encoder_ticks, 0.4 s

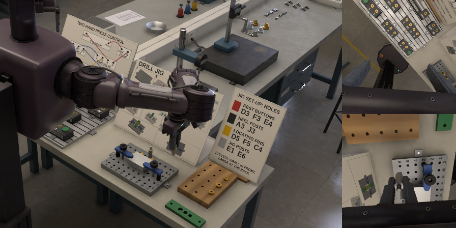R joints 84 65 -102 104 -74 -7 44, 432 -321 141, 0 0 -100, -100 9 0, 15. L joints 166 49 -136 124 -83 46 -172, 367 249 454, 0 0 -100, 64 -77 0, 110. Torso joints 875. Base. Camera -858 -992 1274, 73 39 -57, 52 -85 8
3005,2788,888,3237,1208,1967,2545,15,3936,2602,499,3456,1101,2566,90,110,875,0,0,2048

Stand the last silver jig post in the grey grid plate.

3006,2780,878,3450,1182,1911,2760,8,3937,2601,499,3454,1101,2567,89,110,874,0,0,2048
